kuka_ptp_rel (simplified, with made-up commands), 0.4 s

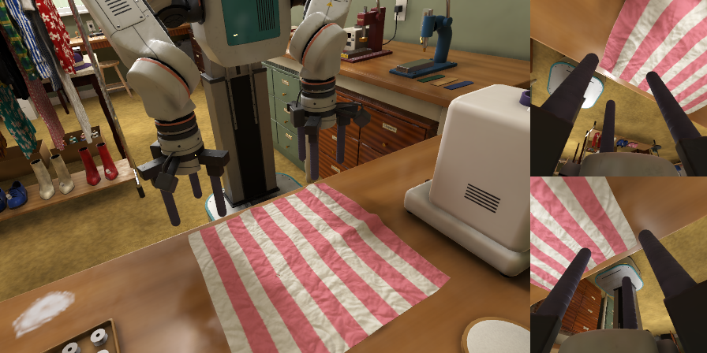R joints 127 35 17 86 -31 -60 16, 652 -388 842, -1 0 -100, 26 -97 0, 81. L joints 113 -12 40 65 -20 -69 115, 649 -113 843, 0 0 -100, 71 -71 0, 81. Torso joints 698. Camera 1149 -458 1202, -78 33 -54, 45 89 -10

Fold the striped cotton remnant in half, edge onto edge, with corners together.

R: PTP_REL {A1 -3.33, A2 -1.57, A3 0.44, A4 -1.54, A5 -0.50, A6 2.87, A7 0.05}
L: PTP_REL {A1 -4.02, A2 -1.93, A3 -1.35, A4 -5.23, A5 0.27, A6 -0.40, A7 -0.88}
